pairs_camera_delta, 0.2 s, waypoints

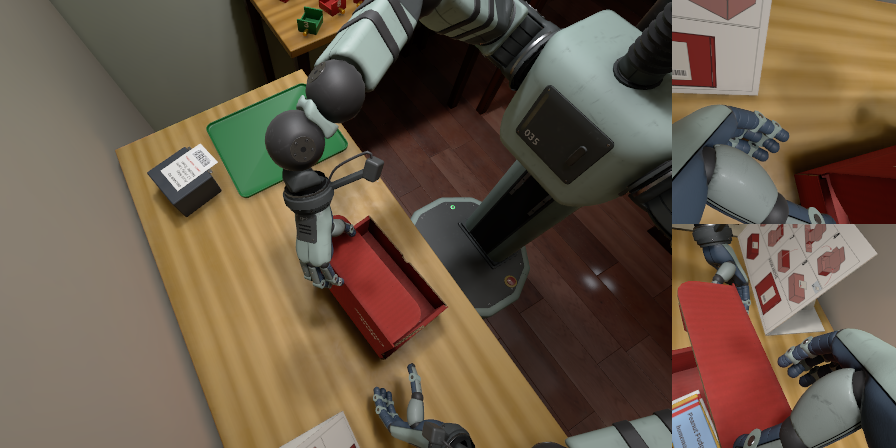R 11 49 525, 44 31 84, -30 94 -19, 65, tips 13 0 105, 18 78 106, 4 79 105, -11 79 102. L 102 273 582, -14 -61 78, 59 -68 -43, 70, tips 12 2 104, 18 -80 105, 3 -80 105, -11 -81 102. Base. Camera 759, -3 -39 -92

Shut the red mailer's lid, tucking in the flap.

R: position x=-1 y=+8 z=+16 rotation rx=+0.7 ry=+1.2 rz=-0.5 grip=-3 thumb thumb_x=+0 thumb_y=+1 thumb_z=+0 index index_x=+0 index_y=+0 index_z=-1 middle middle_x=+0 middle_y=-2 middle_z=+0 ring ring_x=+0 ring_y=-1 ring_z=+0 | L: position x=+0 y=-1 z=+0 rotation rx=-0.1 ry=+0.0 rz=+0.0 grip=-1 thumb thumb_x=+0 thumb_y=+0 thumb_z=+0 index index_x=+0 index_y=+0 index_z=+0 middle middle_x=+0 middle_y=+0 middle_z=+0 ring ring_x=+0 ring_y=-1 ring_z=+0 | base forward=+0 left=+0 turn_left=+0.0
